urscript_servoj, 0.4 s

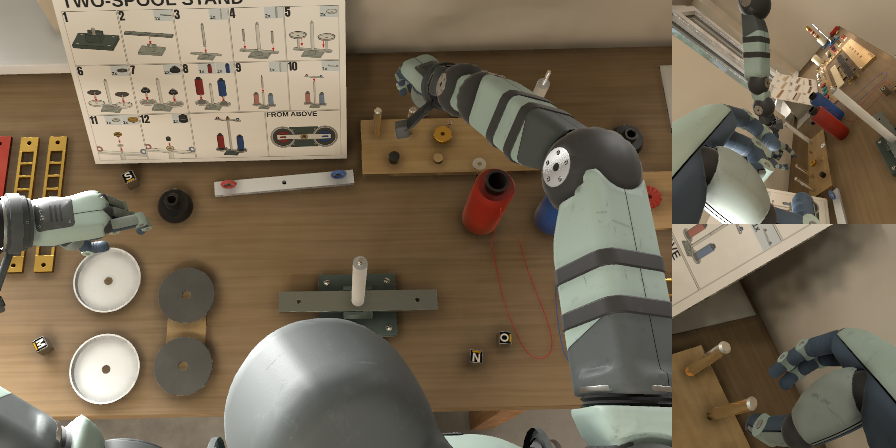R joints 94 3 26 56 8 -4 -33, 664 -95 882, 0 0 -100, 94 35 0, 33, tips 13 17 105, 20 62 105, 5 62 106, -8 34 56. L joints 147 43 -31 111 -54 -44 -93, 383 278 1073, 9 -41 -91, -19 89 -42, 28, tips 13 -11 90, 13 -67 91, 5 -36 62, -8 -34 55. Torso joints 827. Base. Camera 77 30 1935, 35 0 -94, -3 -100 -1
servoj([1.6420, 0.0599, 0.4461, 0.9727, 0.1470, -0.0759, -0.5732]) # right
rq_move(152) # right
set_thumb([0.013, 0.017, 0.105]) # right
set_index([0.020, 0.062, 0.105]) # right
set_middle([0.005, 0.062, 0.106]) # right
set_ring([-0.008, 0.034, 0.056]) # right
servoj([2.5641, 0.7546, -0.5329, 1.9349, -0.9486, -0.7764, -1.6222]) # left
rq_move(168) # left
set_thumb([0.013, -0.011, 0.090]) # left
set_index([0.013, -0.067, 0.091]) # left
set_middle([0.005, -0.036, 0.062]) # left
set_ring([-0.008, -0.034, 0.055]) # left
set_torso([0.827])
set_base([0.000, 0.000, 0.0000])

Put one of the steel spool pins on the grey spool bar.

servoj([1.5987, 0.0490, 0.4412, 0.9254, 0.1361, -0.0777, -0.5753]) # right
set_thumb([0.012, 0.017, 0.105]) # right
set_ring([-0.008, 0.033, 0.056]) # right
servoj([2.5630, 0.7548, -0.5310, 1.9336, -0.9482, -0.7764, -1.6210]) # left
set_index([0.013, -0.068, 0.091]) # left
set_middle([0.005, -0.037, 0.062]) # left
set_ring([-0.008, -0.034, 0.054]) # left
set_base([0.000, 0.000, 0.0002])
